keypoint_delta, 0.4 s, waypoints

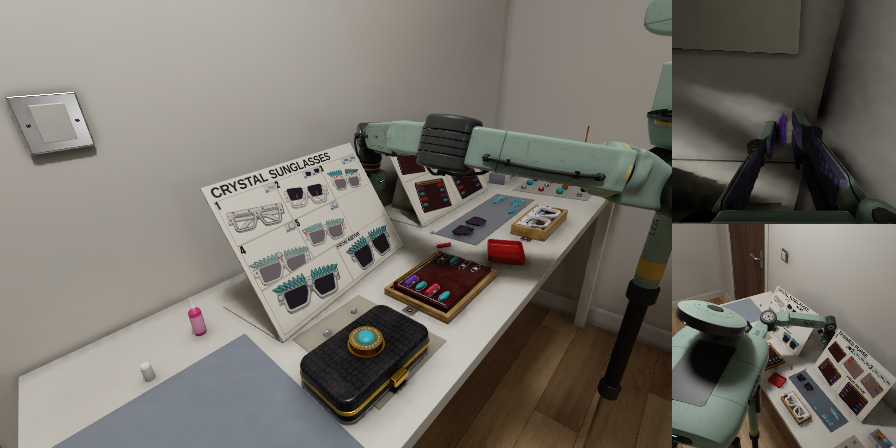R 59 377 945, -10 99 8, -77 -13 62, 20. Base. Camera 401, -4 39 92, 100 10 0

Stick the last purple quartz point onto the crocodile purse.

R500509500496499503503501497 B500500500
